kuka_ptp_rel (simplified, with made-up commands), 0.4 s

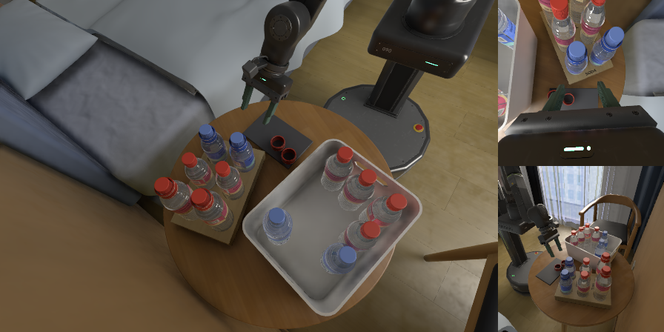R joints 34 48 99 -125 -9 -84, 583 -278 889, 45 -15 -88, -9 -99 12, 63. Torso joints 484. Camera 899 -9 1450, -28 -32 -90, -54 83 -12

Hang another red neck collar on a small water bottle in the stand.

PTP_REL {A1 5.41, A2 1.39, A3 -2.40, A4 -0.77, A5 -14.22, A6 -16.06}
